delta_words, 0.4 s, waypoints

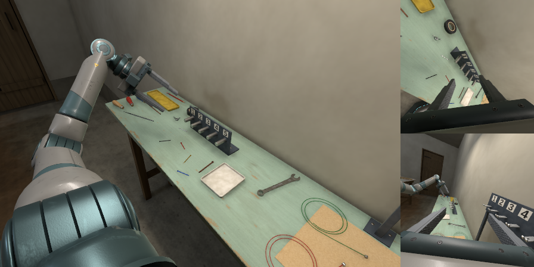R 409 198 94, -34 11 93, 93 -12 35, 128. L -121 355 694, 75 66 2, 65 -75 11, 73. Camera 538, 0 59 81, 100 0 0

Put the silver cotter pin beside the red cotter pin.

R right 0 tipaway 0 L left 5 down 20 away 8 tipnear 7 ccw 4 tipleft 2
